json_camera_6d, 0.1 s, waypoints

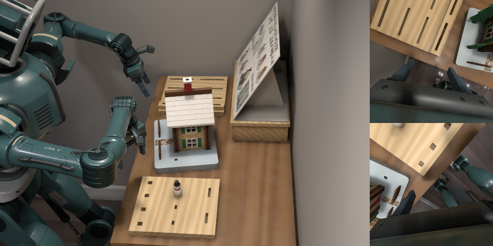R -174 113 1686, 4 78 62, -71 46 -53, 84. L -148 -140 2014, 40 72 56, 6 59 -80, 84. Base. Camera 1202, -6 -80 -60
{"right": {"position": [-0.174, 0.113, 1.686], "rotation": [0.701, 0.424, -0.574, -0.712, 0.459, -0.531], "gripper": 0.084}, "left": {"position": [-0.148, -0.140, 2.014], "rotation": [0.914, -0.354, -0.199, 0.055, 0.594, -0.803], "gripper": 0.084}, "base": [0.000, 0.000, 0.000]}

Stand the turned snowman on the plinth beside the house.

{"right": {"position": [-0.149, 0.126, 1.657], "rotation": [0.545, 0.578, -0.607, -0.838, 0.370, -0.400], "gripper": 0.084}, "left": {"position": [-0.148, -0.140, 2.014], "rotation": [0.916, -0.347, -0.202, 0.049, 0.595, -0.802], "gripper": 0.084}, "base": [0.000, 0.000, 0.000]}
